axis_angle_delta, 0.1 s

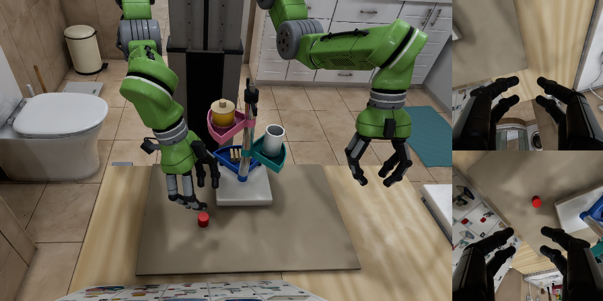R 581 -15 991, 14 34 -93, -90 43 2, 44, tips 18 -30 146, 18 30 147, -18 29 146, -18 -30 146. L 582 340 1048, 33 9 -94, 21 96 17, 29, tips 18 23 147, 18 -22 146, -18 -22 147, -18 23 147. Base. Camera 985 -21 1497, -72 9 -68, 6 100 7

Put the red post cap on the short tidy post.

right position: -0.9 0.6 -5.2; rotation: -0.22 -0.96 0.16 1.1; gripper: 4.4; thumb: 0.0 0.0 0.0; index: 0.0 0.1 0.0; middle: 0.0 0.0 0.0; ring: 0.0 0.0 0.0
left position: 0.0 0.0 0.0; gripper: 2.9; thumb: 0.0 0.0 0.0; index: 0.0 0.0 0.0; middle: 0.0 0.0 0.0; ring: 0.0 0.0 0.0
base: 0.0 0.0 0.0
